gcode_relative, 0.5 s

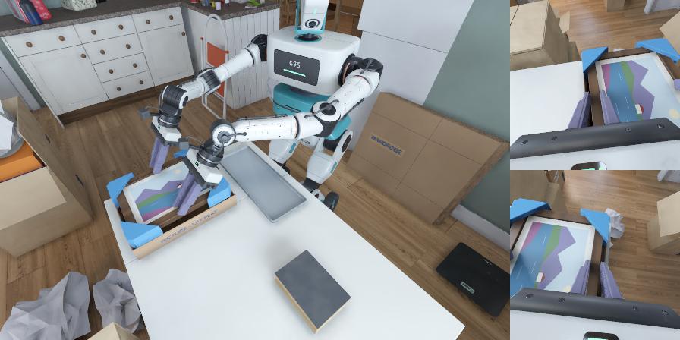R 726 -167 91, 50 -14 -86, -24 -97 1, 25. L 777 42 91, 63 -18 -76, -25 -97 2, 25. Base. Camera 961 516 675, -53 -48 -70, -65 76 -3

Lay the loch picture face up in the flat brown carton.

T1 G91 G1 X-2.1 Y0.5 Z-9.5 A-0.3 B-1.7 C0.0 S0.0
T2 G91 G1 X-2.6 Y-0.2 Z-9.0 A-0.6 B-1.4 C0.0 S0.0
